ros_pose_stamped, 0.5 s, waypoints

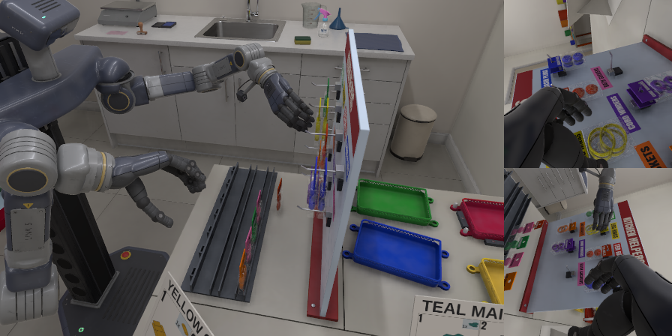R 498 -315 378, 61 -1 -79, 30 93 22, 63, tips 15 8 125, 21 86 125, 4 86 125, -13 86 122, -28 89 109. L 696 76 353, 87 0 -50, 0 100 1, 63, tips 15 -7 125, 21 -86 126, 4 -86 125, -12 -86 122, -27 -89 109. Base. Camera 705 -726 788, -15 78 -60, 98 18 0
right_pose: {position: {x: 0.4977, y: -0.3146, z: 0.3783}, orientation: {x: 0.181, y: 0.929, z: 0.059, w: 0.317}}
right_gripper: {position: 0.0629}
right_thumb: {thumb_x: 0.0147, thumb_y: 0.0078, thumb_z: 0.1245}
right_index: {index_x: 0.0206, index_y: 0.0855, index_z: 0.1254}
right_middle: {middle_x: 0.0041, middle_y: 0.0859, middle_z: 0.1252}
right_ring: {ring_x: -0.0125, ring_y: 0.0864, ring_z: 0.1217}
right_little: {little_x: -0.0276, little_y: 0.0887, little_z: 0.1092}
left_pose: {position: {x: 0.6959, y: 0.0759, z: 0.3531}, orientation: {x: 0.001, y: 0.865, z: 0.003, w: 0.501}}
left_gripper: {position: 0.0635}
left_thumb: {thumb_x: 0.0146, thumb_y: -0.0072, thumb_z: 0.1248}
left_index: {index_x: 0.0213, index_y: -0.0858, index_z: 0.1257}
left_middle: {middle_x: 0.0038, middle_y: -0.0857, middle_z: 0.1251}
left_ring: {ring_x: -0.0123, ring_y: -0.0864, ring_z: 0.1221}
left_little: {little_x: -0.0271, little_y: -0.0888, little_z: 0.1092}
base: {forward: 0.0000, left: 0.0000, turn_left: 0.000}

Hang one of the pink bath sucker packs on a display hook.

right_pose: {position: {x: 0.5153, y: -0.1768, z: 0.2513}, orientation: {x: 0.138, y: 0.907, z: -0.032, w: 0.396}}
right_gripper: {position: 0.0628}
right_thumb: {thumb_x: 0.0148, thumb_y: 0.0076, thumb_z: 0.1240}
right_index: {index_x: 0.0206, index_y: 0.0853, index_z: 0.1254}
right_middle: {middle_x: 0.0042, middle_y: 0.0854, middle_z: 0.1252}
right_ring: {ring_x: -0.0126, ring_y: 0.0862, ring_z: 0.1217}
right_little: {little_x: -0.0275, little_y: 0.0879, little_z: 0.1089}
left_pose: {position: {x: 0.5756, y: 0.2253, z: 0.3694}, orientation: {x: -0.102, y: 0.911, z: -0.031, w: 0.398}}
left_gripper: {position: 0.0632}
left_thumb: {thumb_x: 0.0147, thumb_y: -0.0074, thumb_z: 0.1248}
left_index: {index_x: 0.0213, index_y: -0.0860, index_z: 0.1257}
left_middle: {middle_x: 0.0038, middle_y: -0.0853, middle_z: 0.1251}
left_ring: {ring_x: -0.0123, ring_y: -0.0866, ring_z: 0.1221}
left_little: {little_x: -0.0271, little_y: -0.0887, little_z: 0.1092}
base: {forward: 0.0000, left: 0.0001, turn_left: 0.000}
